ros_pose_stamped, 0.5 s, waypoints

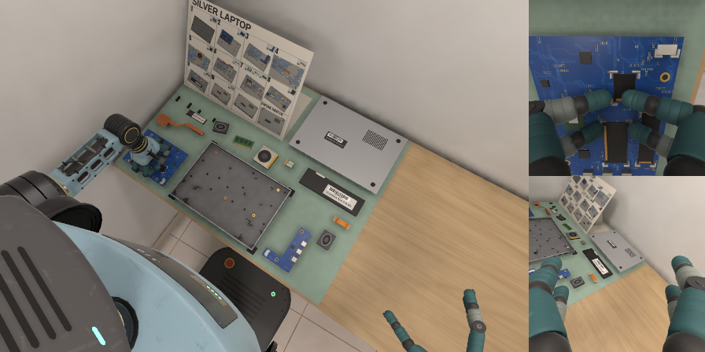R 296 -362 333, 68 64 -35, 73 -61 31, 112, tips 19 -66 131, 19 66 131, -19 66 131, -19 -66 131. L 284 407 5, 1 -6 -100, -100 1 -1, 8, tips 19 12 109, 19 -13 109, -19 -20 109, -19 19 109. Base. Camera 191 -127 916, 25 22 -94, 55 -83 -5
right_pose: {position: {x: 0.2957, y: -0.3621, z: 0.3333}, orientation: {x: -0.704, y: -0.425, z: -0.556, w: 0.117}}
right_gripper: {position: 0.1117}
right_thumb: {thumb_x: 0.0186, thumb_y: -0.0658, thumb_z: 0.1312}
right_index: {index_x: 0.0186, index_y: 0.0657, index_z: 0.1312}
right_middle: {middle_x: -0.0186, middle_y: 0.0657, middle_z: 0.1312}
right_ring: {ring_x: -0.0186, ring_y: -0.0657, ring_z: 0.1312}
left_pose: {position: {x: 0.2837, y: 0.4073, z: 0.0047}, orientation: {x: 0.704, y: -0.710, z: 0.023, w: 0.019}}
left_gripper: {position: 0.0082}
left_thumb: {thumb_x: 0.0186, thumb_y: 0.0118, thumb_z: 0.1092}
left_index: {index_x: 0.0186, index_y: -0.0126, index_z: 0.1089}
left_middle: {middle_x: -0.0186, middle_y: -0.0204, middle_z: 0.1089}
left_ring: {ring_x: -0.0186, ring_y: 0.0189, ring_z: 0.1088}
base: {forward: 0.0000, left: 0.0000, turn_left: 0.000}

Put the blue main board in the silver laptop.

right_pose: {position: {x: 0.2957, y: -0.3621, z: 0.3334}, orientation: {x: -0.704, y: -0.425, z: -0.556, w: 0.117}}
left_pose: {position: {x: 0.2839, y: 0.4074, z: 0.0040}, orientation: {x: 0.703, y: -0.710, z: 0.024, w: 0.020}}
left_gripper: {position: 0.0000}
left_thumb: {thumb_x: 0.0186, thumb_y: 0.0021, thumb_z: 0.1051}
left_index: {index_x: 0.0186, index_y: -0.0004, index_z: 0.1028}
left_middle: {middle_x: -0.0186, middle_y: -0.0107, middle_z: 0.1037}
left_ring: {ring_x: -0.0186, ring_y: 0.0101, ring_z: 0.1037}
base: {forward: -0.0001, left: 0.0002, turn_left: 0.000}
